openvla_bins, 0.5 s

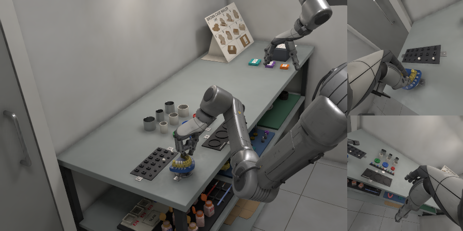R 399 -189 1387, 8 87 48, -72 -29 64, 104, tips 9 -10 133, 25 112 135, 7 113 135, -11 113 131. L 50 133 1339, 8 87 48, 98 -15 12, 0, tips 17 -40 134, 17 -62 135, 7 -47 78, -10 -43 69. Base. Camera 843, -8 -87 -48

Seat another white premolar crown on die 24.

128 128 128 128 128 128 255 128 128 128 128 128 128 128 128 128 128 128 128 129 133 130 128 128 128 0 128 128 128 128 128 128 128 128 128 128 128 128 128 128 128
